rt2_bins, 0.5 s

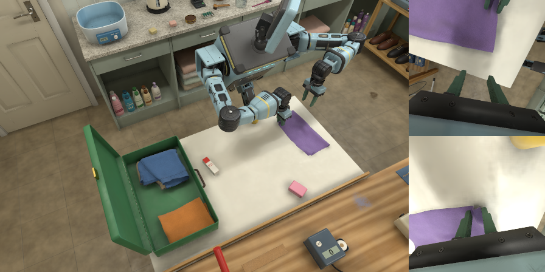R 399 23 15, 8 15 -99, -99 -7 -9, 23. L 381 198 80, 9 -15 -98, -99 -11 -7, 49. Base. Camera 1108 -740 1240, -54 23 -81, 43 90 -3

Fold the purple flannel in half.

0 131 129 128 128 112 126 241 128 128 128 128 128 128 142 128 128 128
